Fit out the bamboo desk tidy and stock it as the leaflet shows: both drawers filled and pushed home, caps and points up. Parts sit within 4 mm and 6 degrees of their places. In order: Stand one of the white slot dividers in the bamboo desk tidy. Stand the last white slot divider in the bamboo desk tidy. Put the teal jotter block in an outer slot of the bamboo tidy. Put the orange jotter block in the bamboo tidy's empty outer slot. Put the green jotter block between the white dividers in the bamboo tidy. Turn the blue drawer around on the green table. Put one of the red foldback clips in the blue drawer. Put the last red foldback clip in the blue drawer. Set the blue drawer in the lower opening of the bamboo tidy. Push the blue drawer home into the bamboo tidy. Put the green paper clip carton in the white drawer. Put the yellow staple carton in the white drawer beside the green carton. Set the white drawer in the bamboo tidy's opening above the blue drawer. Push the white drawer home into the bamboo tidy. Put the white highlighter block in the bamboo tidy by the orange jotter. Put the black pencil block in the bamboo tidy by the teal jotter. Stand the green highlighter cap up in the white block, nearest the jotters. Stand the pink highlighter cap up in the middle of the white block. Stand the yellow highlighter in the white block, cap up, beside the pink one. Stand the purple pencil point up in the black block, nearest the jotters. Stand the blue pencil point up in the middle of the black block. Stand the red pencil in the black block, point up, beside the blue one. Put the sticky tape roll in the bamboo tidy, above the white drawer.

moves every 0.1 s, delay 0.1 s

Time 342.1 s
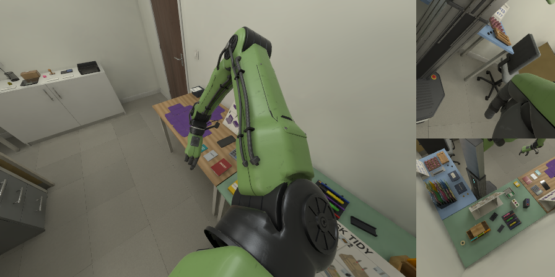C546 R478630343475597502493500400039t515510625i515583626m506544574r490540566e519522345 E451546

R500495500
R500495500e500495500
hold
hold
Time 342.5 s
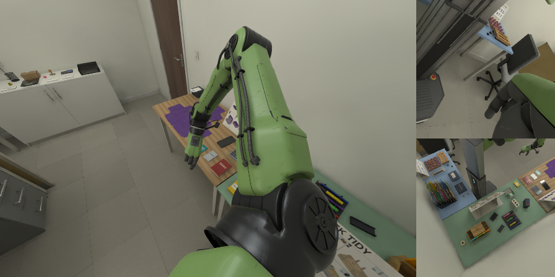C546 R478630343475597502493500400039t515510625i515583626m506544574r490540566e519522345 E451546

hold
hold
R500502510503507501500t500496500i500504500
R500505522507516503500t500488500i500513500
R502506535510526505500t500481499i500516500
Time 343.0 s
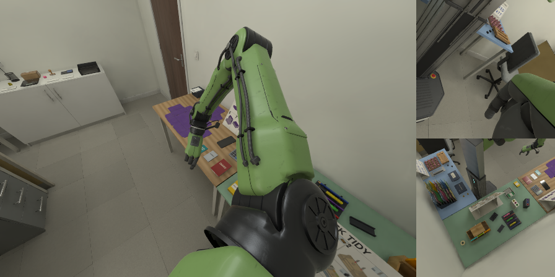C546 R478631345475597505489502401040t515509625i515584626m506544574r490540566e521522345 E451546

R505507544511533506500t500483498i500514499
R508507547511536506500i500509498
R511505547510537507500t500496499
R514505545508538508500
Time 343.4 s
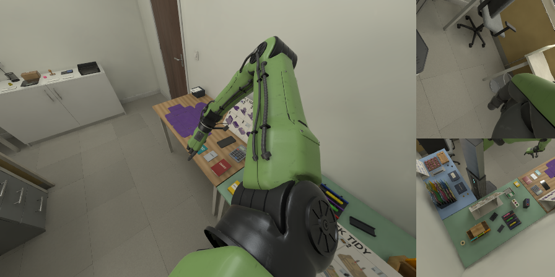C546 R480633364475592531445513417068t515490623i515602625m506544574r490540566e537527345 E451546

R519505542507538508500
R523505539506538508500
R527506536504538509500
R530508532503538509500
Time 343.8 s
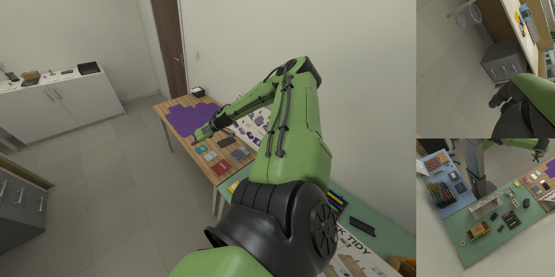C546 R489635383489586551408511462071t515488623i515604624m506544574r490540566e556537341 E451546

R532509528502538509500
R534511522501538510500
R536514517501537510500
R538517512500537510500
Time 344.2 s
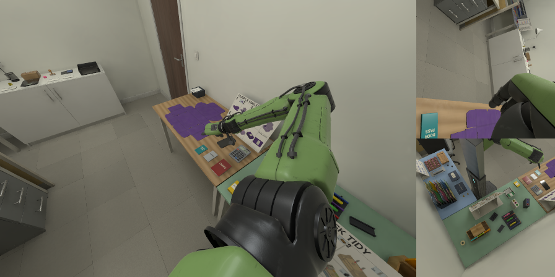C546 R504639396508584553402497519071t515488623i515605624m506544574r490540566e569550335 E451546

R538519507500538511500
R537521500499538511500
R537524494498537511500
R534527487498537510500
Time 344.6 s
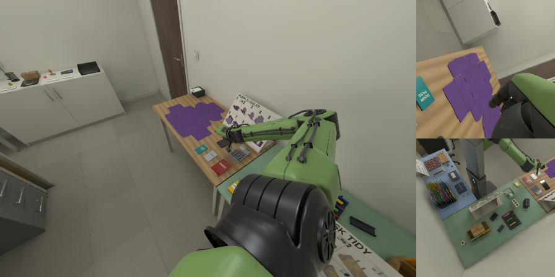C546 R521648399522587543430483569071t515488623i515605624m506544574r490540566e577566326 E451546

R531530481497537510500
R527532474497538509500
R523533469496538509500
R517533462495537508500
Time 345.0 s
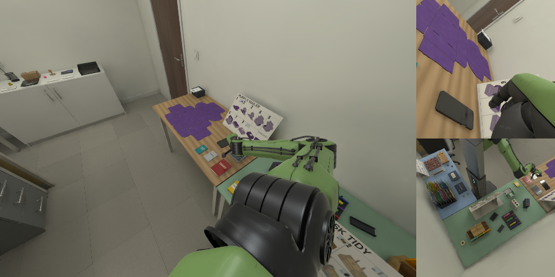C546 R534659392527592528474479594071t515488623i515605624m506544574r490540566e579586314 E451546

R513534456494537507500
R507532450494536506500
R501530447493534504500
R494527446492532503500
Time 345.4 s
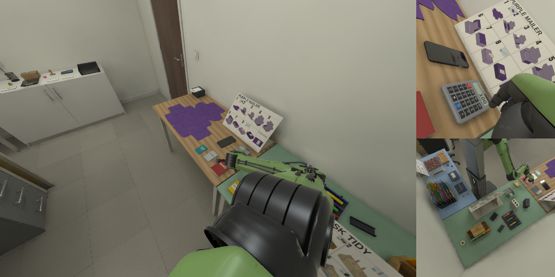C546 R541675373524597505532487594071t515488623i515605624m506544574r490540566e575604302 E451546

R490523447492529502500
R490515458494521501500
R492509472495513500500
R495505487497507500500
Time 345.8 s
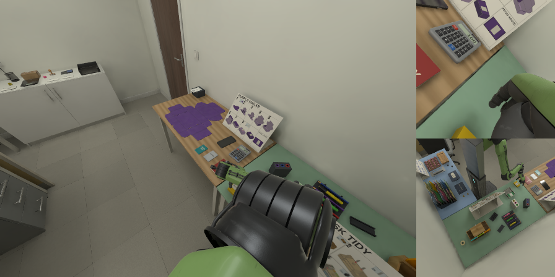C546 R538686347517597484573498568071t515488623i515604624m506544574r490540566e566617292 E451546

hold
R500500500
hold
hold
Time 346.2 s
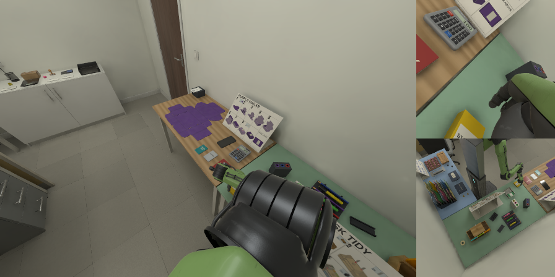C546 R537687344516597481577500564071t515488623i515605624m506544574r490540566e564619290 E451546

hold
hold
R500500500
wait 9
R501500499499500499500
R502500498
hold
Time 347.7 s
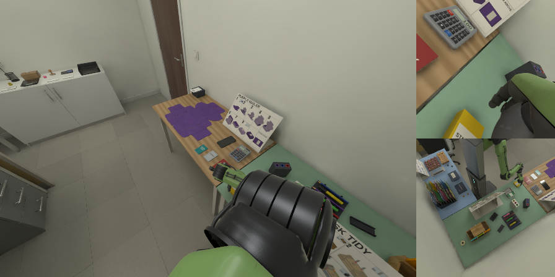C546 R537687343517596480577500564071t515488623i515605624m506544574r490540566e564619290 E451546

hold
hold
R500501500
R500506500e500506500
R500514500e500514500
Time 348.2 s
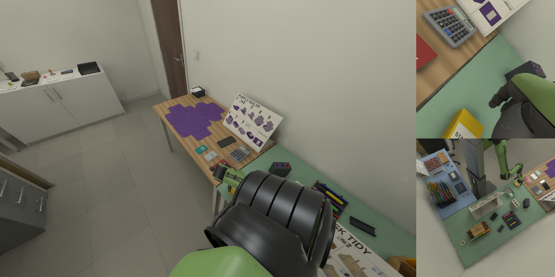C546 R538688343517596480577500564071t515488623i515605624m506544574r490540566e564618290 E451546

R500520500e500520500
R500521500e500521500
R499517500e500518500
R499509499e500510500
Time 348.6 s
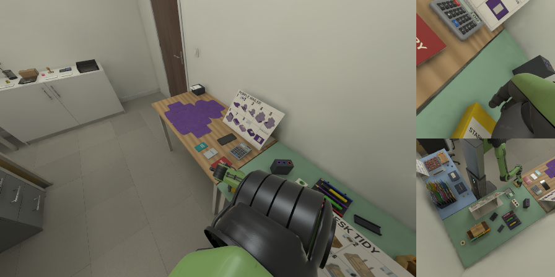C546 R538688343517596480577500564071t515488623i515604624m506544574r490540566e564618290 E451546

hold
hold
hold
hold
hold
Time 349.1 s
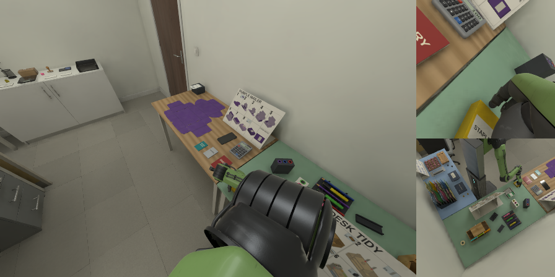C546 R537687343517596480577500564071t515488623i515605624m506544574r490540566e564619290 E451546

R500500500
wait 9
R500500500t500509501i500491501
Rt500510501i500490501
Rt500509501i500491501
Rt500507500i500493500
Rt500504500i500498500
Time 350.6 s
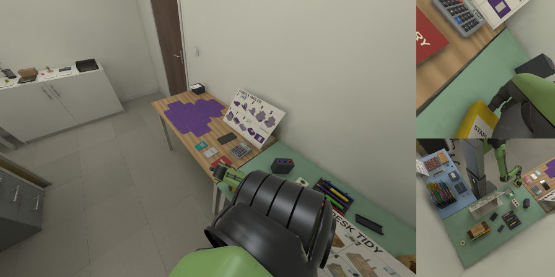C546 R538688343517596480577500564057t515498624i515595625m506544574r490540566e564619290 E451546

Rt500506501i500494501
Rt499510501i500489501m500500497r500500498
Rt500513501i501485501r500500497
Rm500500497
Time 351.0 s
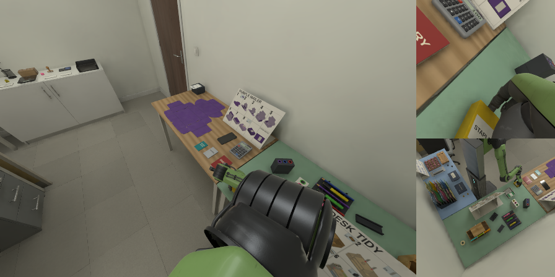C546 R538688343517596480577500564055t515499624i515594625m506544574r490540565e564619290 E451546

Rt501514501m500500497r500500497
Rm500500497r500500497
Ri500487501m500500497
Rt500514501m500500497r500501497
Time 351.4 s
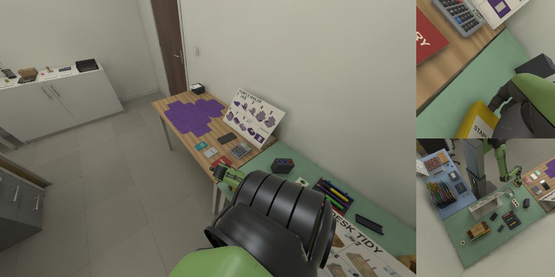C546 R538688343517596480577499564054t515499624i516593625m506544569r490540561e564619290 E451546

R500499500
R500495500i500486501m500500497r500501497e500495500
R500487500e500488500
R500482500m500500497r500501498e500482500
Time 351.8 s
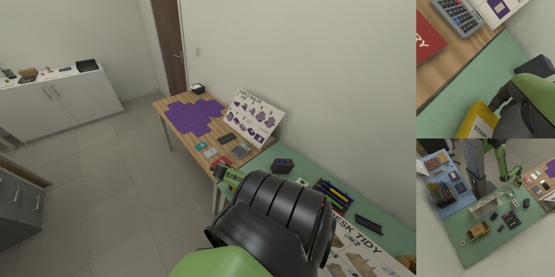C546 R538687343517596480577499564054t515500624i515593625m506544566r490542558e564619290 E451546

R500483500e500483500
R500489500e500489500
Rm500501499r500501499
hold
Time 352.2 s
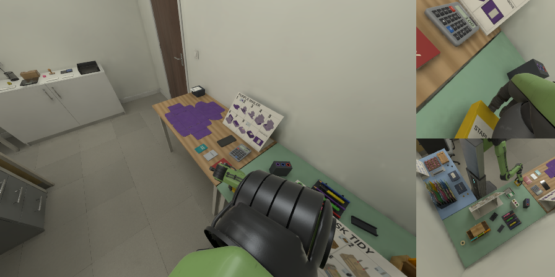C546 R538688343517596480577499564054t515499624i515593625m506544563r490542556e564619290 E451546

hold
hold
R500497506500494500500
R501495514500487501500
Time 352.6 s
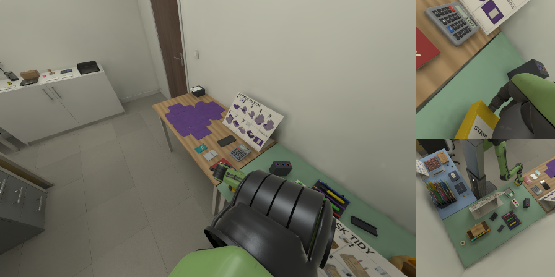C546 R538687344517596480576500565055t515499624i515593625m506545563r490543556e564619290 E451546

R501493520500479501500
R498491524500473501500
R494490524500470500500
R490490520500470500500
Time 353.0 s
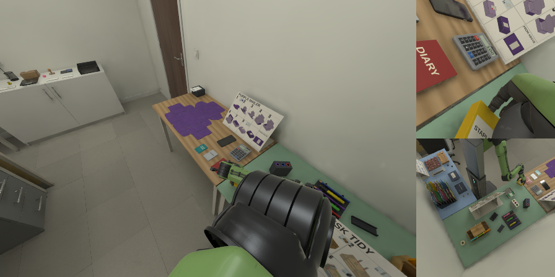C546 R537684353522597487550500587055t515499624i515593625m506545563r490543556e569614293 E451546

R486491515500471500500
R484492510500471501500
R482493505501470501500
R481495501500470501500
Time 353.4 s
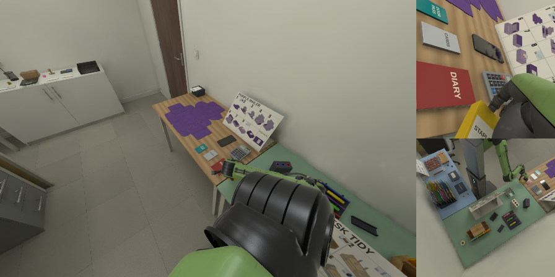C546 R531681360526596498506501600055t515499624i515593625m506545563r490543556e574608296 E451546

R480497495500471500500
R480498489500471500500
R481500483500470501500
R483502477500471501500
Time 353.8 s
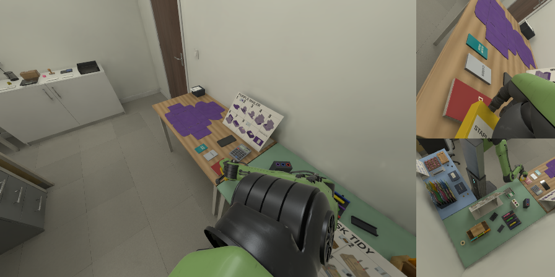C546 R523679357525596510462501592055t515499624i515593625m506545563r490543556e579603296 E451546

R486504471500471501500
R490505465500470500500
R495506458500470500500
R499506455500472501500
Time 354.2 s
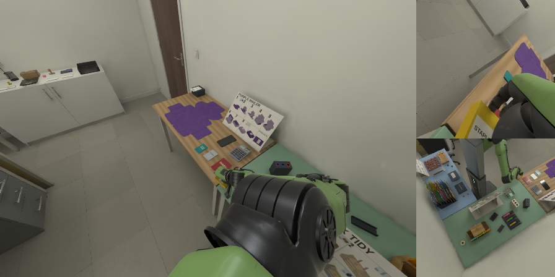C546 R517681344518596520425500566055t515499624i515593625m506545563r490543556e584599292 E451546

R502504462500478501500
R504502473500486501500
R503501486499493500500
hold
